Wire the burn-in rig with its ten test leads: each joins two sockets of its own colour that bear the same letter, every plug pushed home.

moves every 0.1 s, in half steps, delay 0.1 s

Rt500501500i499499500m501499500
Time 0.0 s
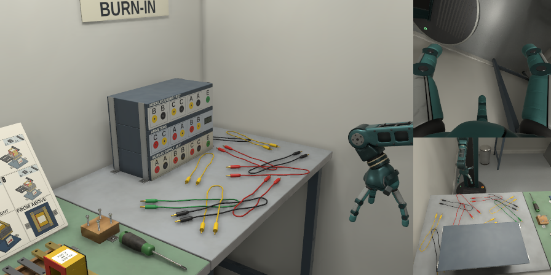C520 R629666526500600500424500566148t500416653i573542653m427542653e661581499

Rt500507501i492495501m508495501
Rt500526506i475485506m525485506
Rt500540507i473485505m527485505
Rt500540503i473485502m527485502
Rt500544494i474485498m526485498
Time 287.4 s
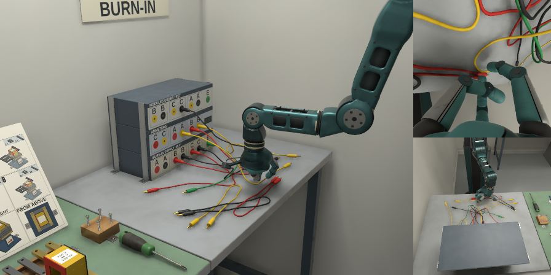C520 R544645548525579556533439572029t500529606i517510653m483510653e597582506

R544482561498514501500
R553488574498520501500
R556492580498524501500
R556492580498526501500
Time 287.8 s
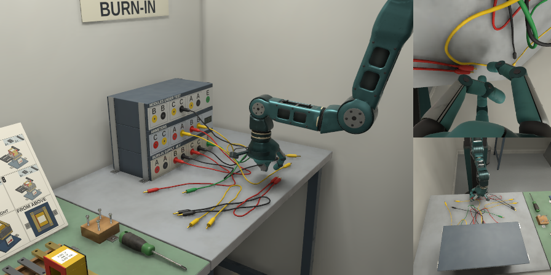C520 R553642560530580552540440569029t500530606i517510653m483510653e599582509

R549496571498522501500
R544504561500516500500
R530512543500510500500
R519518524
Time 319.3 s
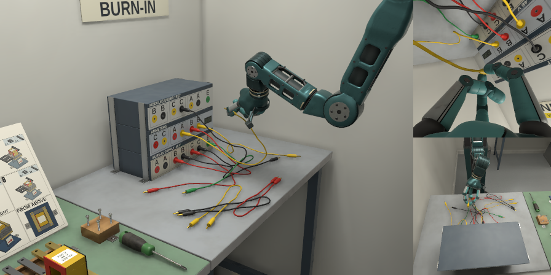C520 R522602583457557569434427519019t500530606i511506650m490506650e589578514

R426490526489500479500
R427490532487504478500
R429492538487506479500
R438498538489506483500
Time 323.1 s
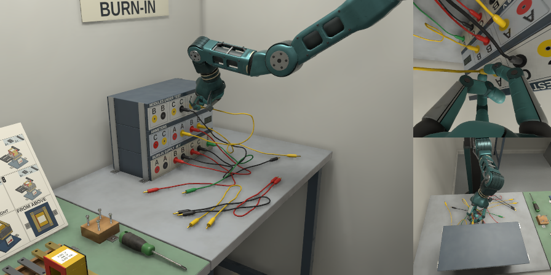C520 R496600595475575561419449529019t500530606i511506650m490506650e554549533

hold
hold
hold
R497500504
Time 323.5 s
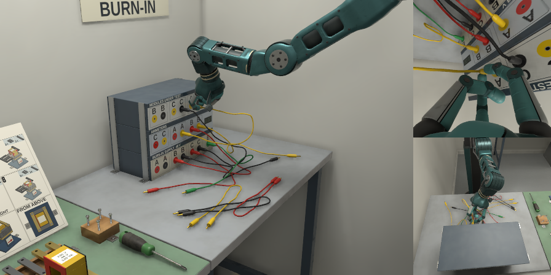C520 R496600595474575561419449529019t500529606i511506650m490506650e554549533

R492500506
R490498507
R490500507
R492500506
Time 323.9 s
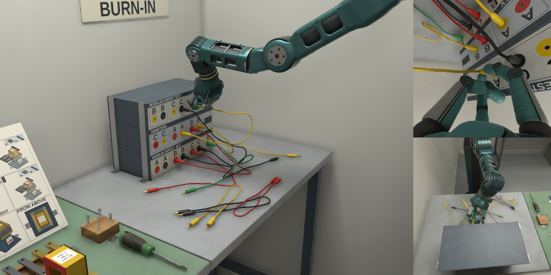C520 R494600596475575561419449529019t500530606i511506650m490506650e552547534

hold
R496500504500500500500
hold
hold
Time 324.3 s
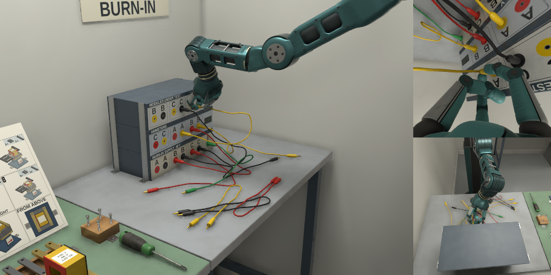C520 R494600596475575561419450529019t500530606i511506650m490506650e552545534

Ri497498496m504498495
Ri511507498m489506498
hold
R500500500i513508500m487508500
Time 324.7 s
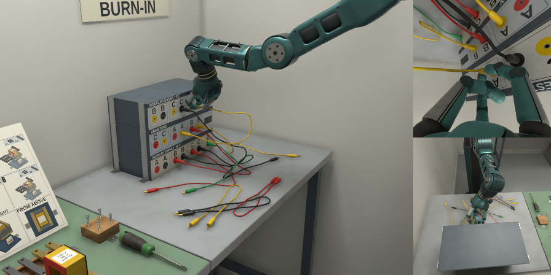C520 R494600597475575561419449529025t500529606i515509648m486508647e551545535

Ri503501503m496502503
Ri496497503m501499503
Ri489494502m504498503
Ri493496502
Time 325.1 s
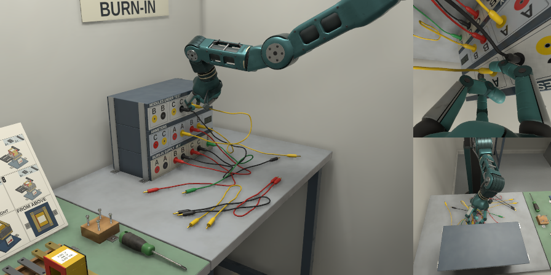C520 R494600597475575561419449529033t500530606i519511651m480512650e551545535

Ri499499501m503499501
Ri503502501m502499501
hold
hold
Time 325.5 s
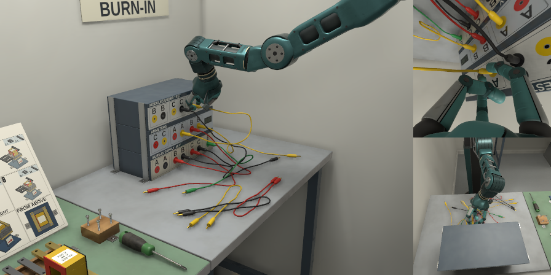C520 R494600597475575561419449529029t500530606i516509652m482510652e551545534

R511506495504494509500
R522510491510490515500
R521506492508492512500
hold
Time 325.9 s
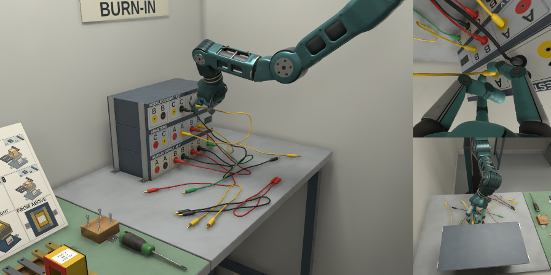C520 R496601596467571563421443523029t500530606i517510652m483510652e557554532

R500500500
hold
hold
hold
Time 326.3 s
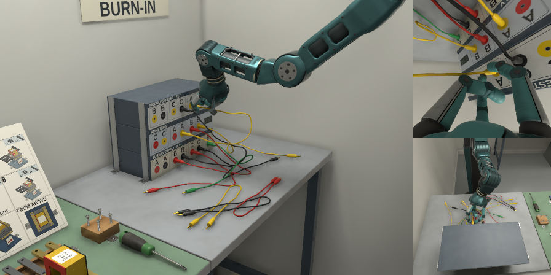C520 R496601596466570563422442522029t500530606i517510652m483510652e560556531

Ri481489492m518490493
Ri478487486m521488487
Ri479488485m520488486
Ri479488484m521488484
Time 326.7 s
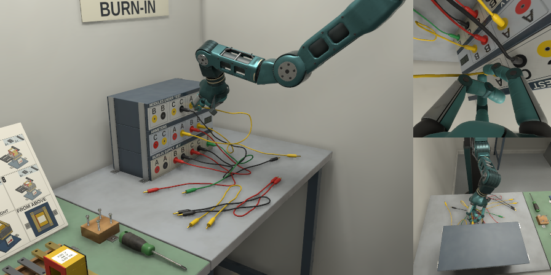C520 R496601595466570563422442522018t500530606i509505650m490506650e559556531

Ri479488484
R502498499
hold
hold
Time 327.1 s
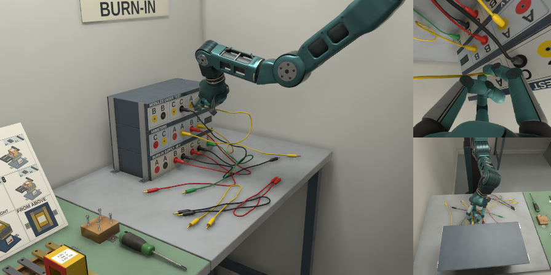C520 R496601596466570563422442522018t500529606i509505650m490506650e559556531

hold
R492498506
R484496513
R479492515
R475492517
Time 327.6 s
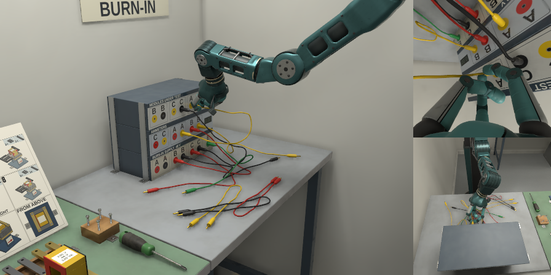C520 R496601596467570563421443522017t500530606i509505649m491505649e558554532

R477494516
R479494515
hold
hold
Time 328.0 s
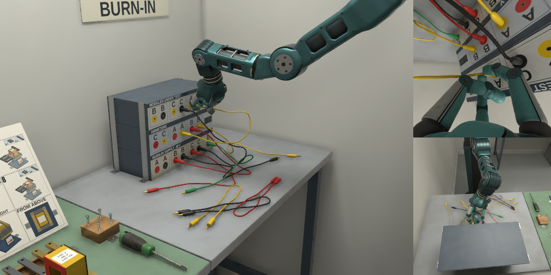C520 R495601597468571562421444523017t500530606i509505649m491505649e556552533

hold
hold
R476492519
R474492520
R472490521
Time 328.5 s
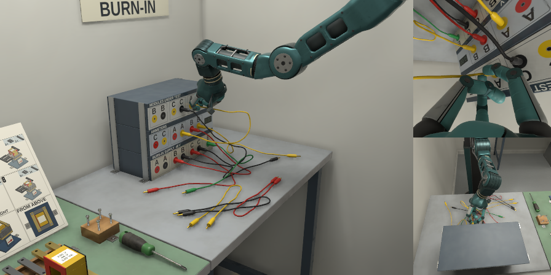C520 R495601597468571562421444523017t500530606i509505649m491505648e556551533

hold
hold
R482494513
R490496507
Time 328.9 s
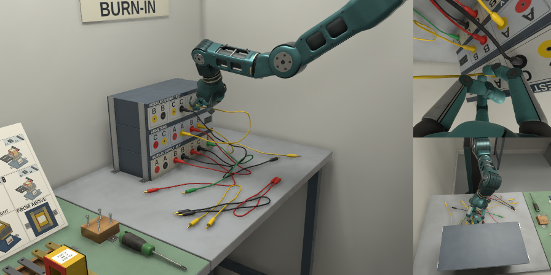C520 R495601597468571562421444523017t500530606i509505649m491505649e556551533

R498496501
R504498498
R504498498
hold
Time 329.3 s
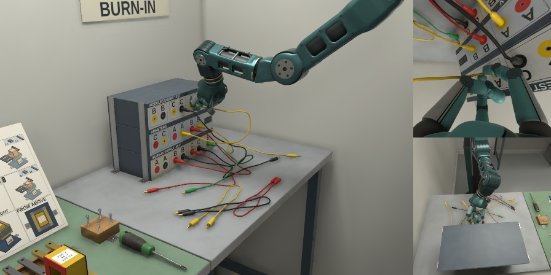C520 R495601597466570563421442522017t500530606i509505649m491505649e558555531

hold
hold
Ri511506498m489506498
hold
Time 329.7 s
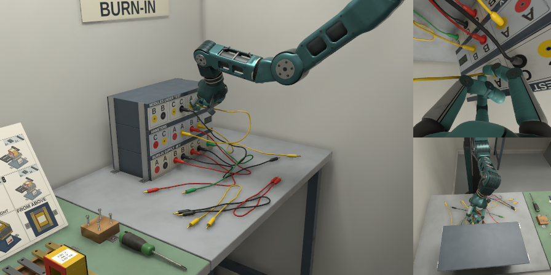C520 R495601597466570563421442522017t500530606i509505649m491505649e558555531

Ri511506498m489506498
Ri509505502m492505502
Ri502501504m499501504
Ri497498504m503498504
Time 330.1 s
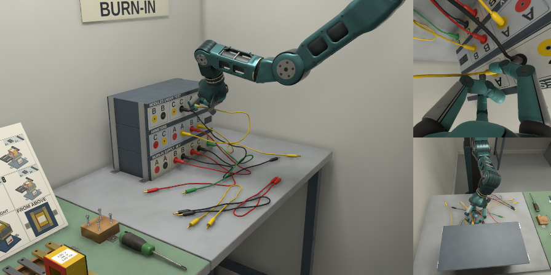C520 R496601596466570563422442522035t500529606i521512648m479512648e559555531

Ri496498503m504498503
Ri497498502m503498502
hold
hold
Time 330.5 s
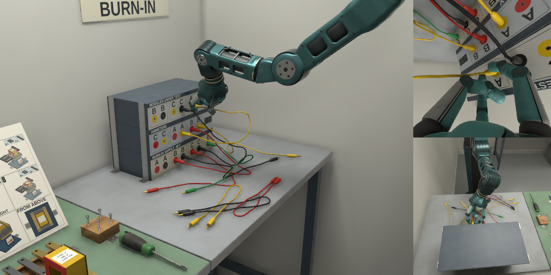C520 R496601596466570563422442522031t500530606i518510652m482510652e559555531

hold
R508478480505500506500
R519460457508496512500
R525470434504486513500
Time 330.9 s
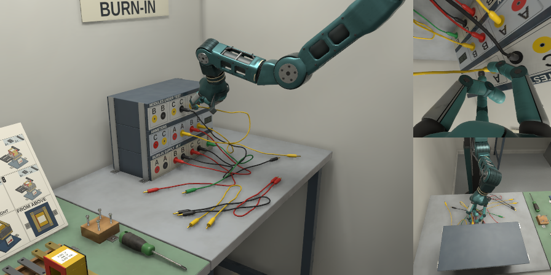C520 R496598593463567564423439520030t500530606i517510652m483510652e560557530

R522488419498476514500
R520510410490466512500
R516526407486458507500
R514534408482454504500
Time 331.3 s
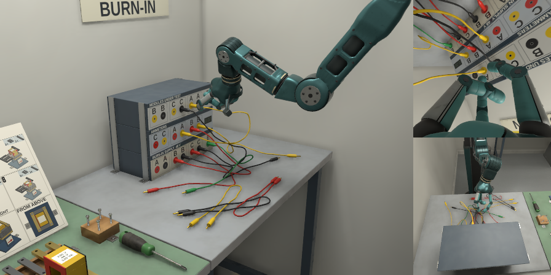C520 R501596575445565552427432507030t500530606i517510652m483510652e573570520

R512534409480452501500
R512540411479450497500
R512550416478450496500
R510568435478454491500
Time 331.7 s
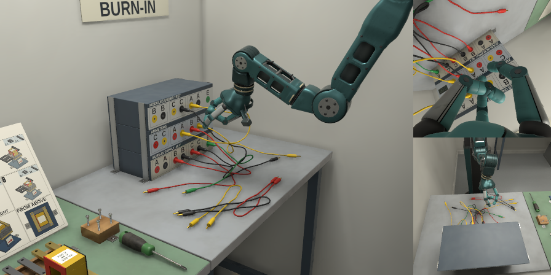C520 R503605554432571519427432490030t500530606i517510652m483510652e583576515

R504582455479458484500
R500586478480468479500
R497578495483476479500
R498546501489486487500
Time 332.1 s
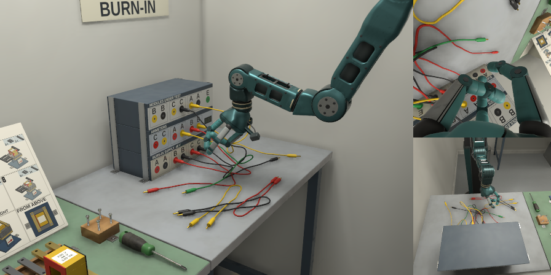C520 R504623545440579488423439479030t500530606i517510652m483510652e584576516

R501514502
hold
hold
hold
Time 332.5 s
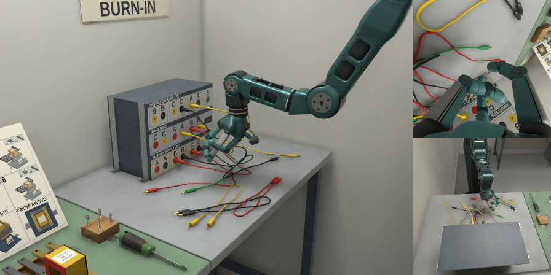C520 R504627545443581483422441478030t500530606i517510652m483510652e581575518

R500500500
R504500498 B502500500
R510500493 B506500500
R513500491 B509500500
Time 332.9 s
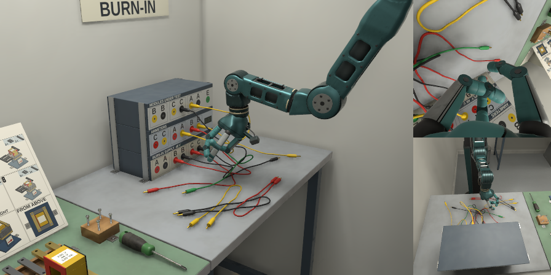C520 R505626544443581484422441478030t500530606i517510652m483510652e581575518

R513502491 B509500500
R508502494 B507500500
R504500496
hold
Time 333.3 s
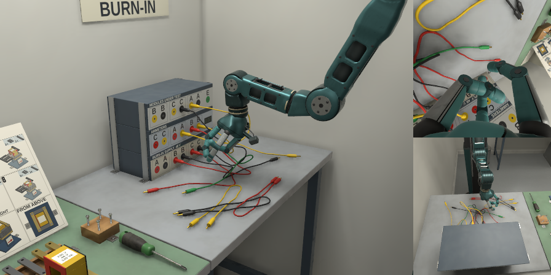C520 R504627545443581484422441478030t500530606i517510652m483510652e581576518

hold
hold
hold
hold
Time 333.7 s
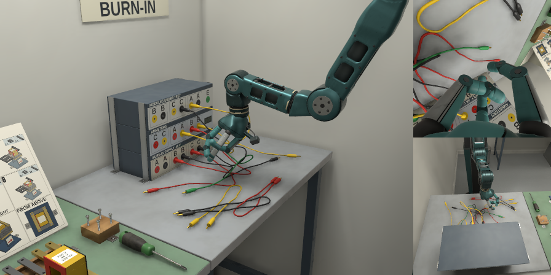C520 R505626544443581484422441478030t500529606i517510652m483510652e581576518

R479494493500496500500
R459490480500490500500
R445514476500478500500
R445546479500468500500
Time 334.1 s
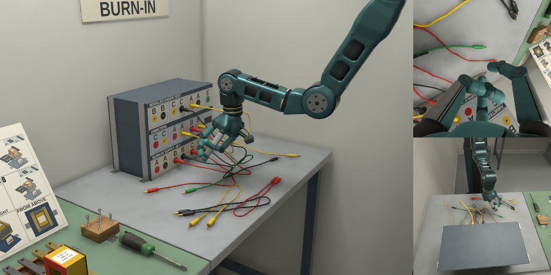C520 R499626542444581480424441474030t500530606i517510652m483510652e577575519

R461566488500468500500
R481570498500474500500
R496560502500484500500
R503542501502492499500
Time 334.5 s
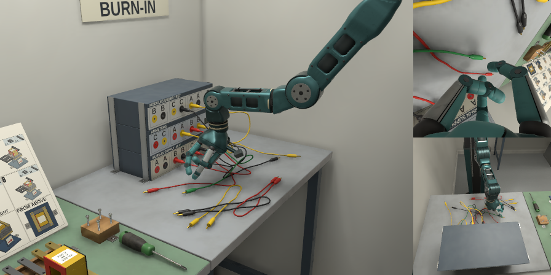C520 R491640539450581468431441458030t500530606i517510652m483510652e567569522

R504522498
hold
R500500500
hold
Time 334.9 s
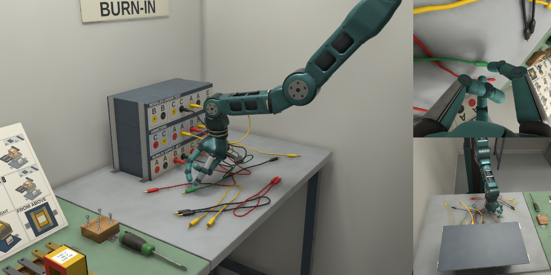C520 R492644539451581468432442456030t500530606i517510652m483510652e565567523

hold
hold
R500516500
R497532499
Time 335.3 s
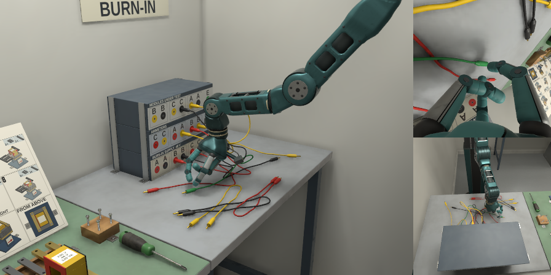C520 R492644539451581468432442456030t500530606i517510652m483510652e565567523

R497530499
R498520501
R500510500501500502500
R500504500
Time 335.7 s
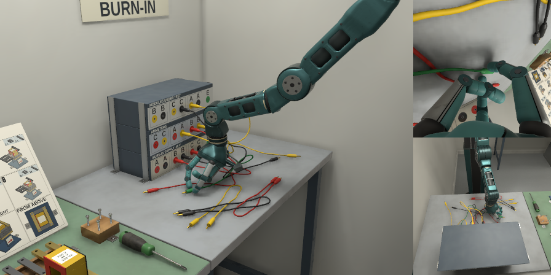C520 R491650539451581468432442456030t500530606i517510652m483510652e561564525

hold
hold
Ri491495500m509495500
Ri478487486m522487486
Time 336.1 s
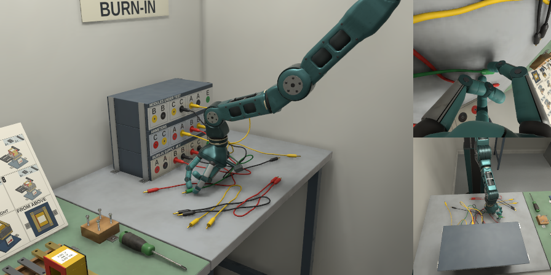C520 R491651539450581468432441456029t500530606i517510652m483510652e562564525

Ri491495500m522487486
Ri481489486m521488484
Ri479488485m521488484
Rm521488484
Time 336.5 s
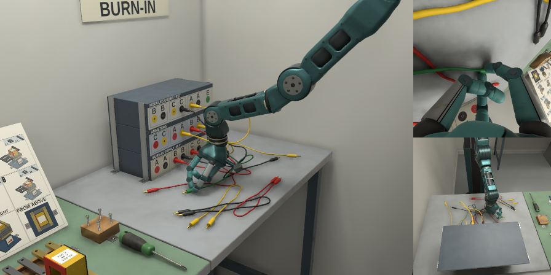C520 R491650539450581468432441456019t500529606i512507652m491505649e562564525

hold
hold
hold
R504480500496506504500
R509454500494512510500
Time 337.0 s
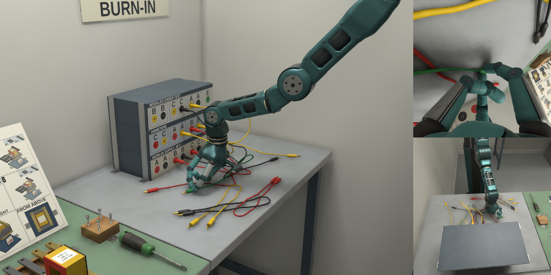C520 R491650539450581468432441456019t500530606i512507652m491505649e562564525

R515440499493516513500
R531436495490520516500
R547438495490522521500
R534462496494514514500
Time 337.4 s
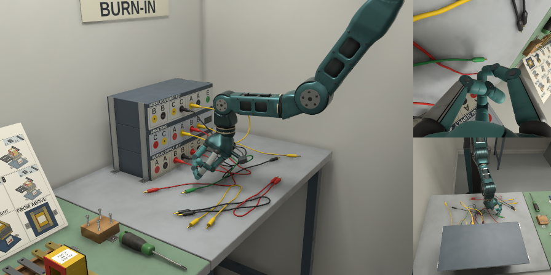C520 R495638539440574471433433468011t500530606i507504649m497502646e576574520

R513488498
hold
hold
R498500501
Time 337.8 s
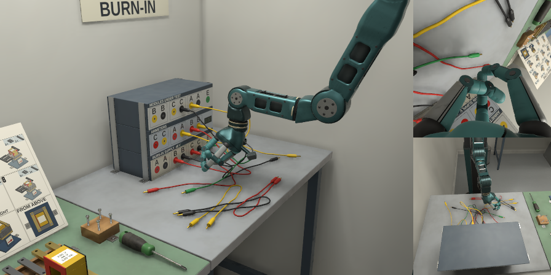C520 R499633539433569473436428474011t500529606i507504649m497502646e583578517

hold
hold
Ri510506504m489507506
Rm486508507
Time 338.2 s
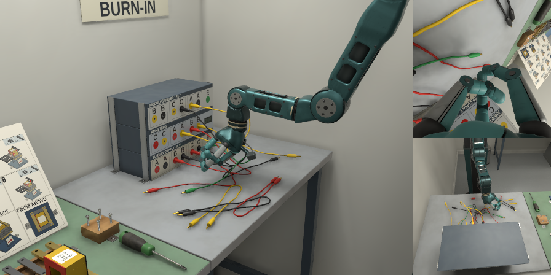C520 R499633539433569473436428474011t500530606i507504649m497502646e583578517

hold
hold
hold
hold
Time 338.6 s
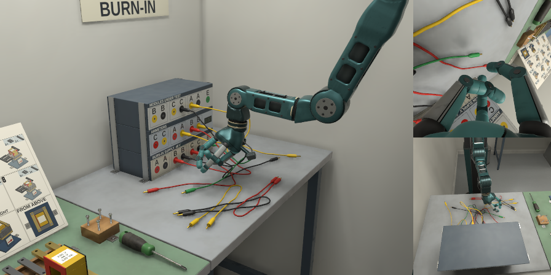C520 R499633539433569473436428474028t500530606i516509652m484509653e583578517

hold
hold
hold
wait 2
R485488501503496496500
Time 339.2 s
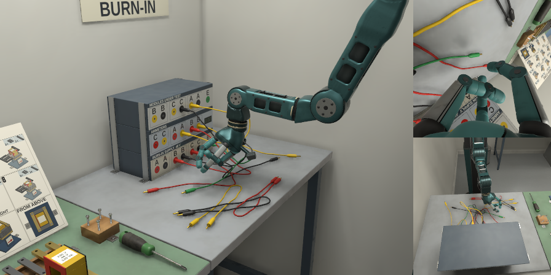C520 R499633539433569473436428474029t500530606i517510653m483510653e583578517

R468486503504490491500
R464518505507480483500
R472554503511474477500
R485558501510480484500
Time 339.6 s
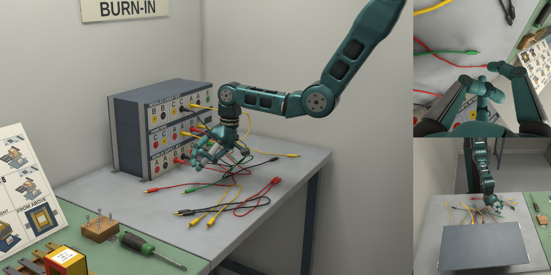C520 R494634539441575470434434466029t500530606i517510653m483510653e575573520

R496544500505490493500
R502524499503496496500
hold
hold
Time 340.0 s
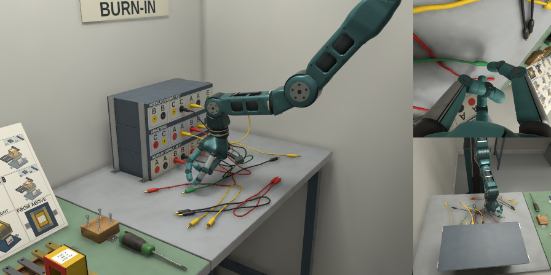C520 R492644539451581468432441456029t500529606i517510653m483510653e566568523

hold
hold
hold
hold
